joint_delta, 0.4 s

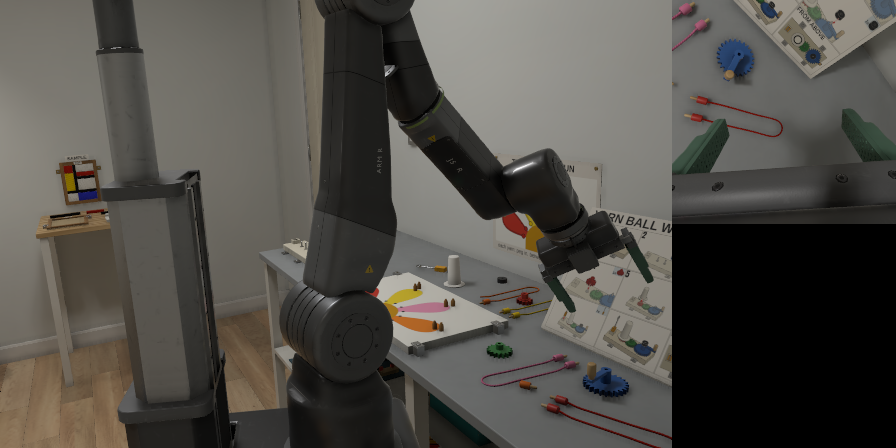R joints -25 16 119 -34 13 167, 493 108 231, 56 12 -82, 79 -39 48, 110. Torso joints 472. Base. Camera 28 -712 551, 6 97 -22, 100 -7 -6

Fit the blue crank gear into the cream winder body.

R533513445981492270500
